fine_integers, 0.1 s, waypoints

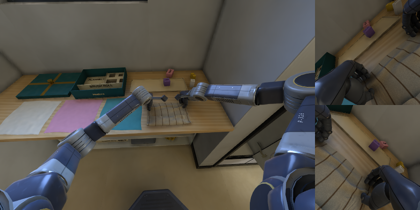R 615 -193 854, 2 0 -100, 99 17 2, 27, tips 15 29 123, 21 70 125, 4 73 125, -13 72 122, -28 74 109. L 606 18 854, 2 0 -100, -99 10 -2, 29, tips 15 -27 122, 21 -71 124, 4 -73 124, -13 -71 121, -27 -73 109. Base. Camera 112 -5 1416, 67 -4 -74, -5 -100 0
61483,-19301,85407,20136,23933,148,2712,1546,2907,12266,2098,6965,12470,428,7274,12472,-1266,7160,12155,-2782,7356,10935,60584,1783,85379,-20953,23237,-150,2946,1535,-2743,12246,2063,-7094,12444,377,-7283,12441,-1260,-7126,12144,-2747,-7338,10945,0,0,0

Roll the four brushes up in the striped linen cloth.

61232,-19342,85206,20168,23951,76,0,1770,4800,11703,2013,5928,12238,428,6474,12272,-1266,6660,12155,-2782,6856,10935,60432,1879,85183,-20913,23238,-188,0,1735,-4843,11646,2062,-5894,12244,378,-6483,12341,-1261,-6904,12146,-2747,-6938,10945,87,-7,1
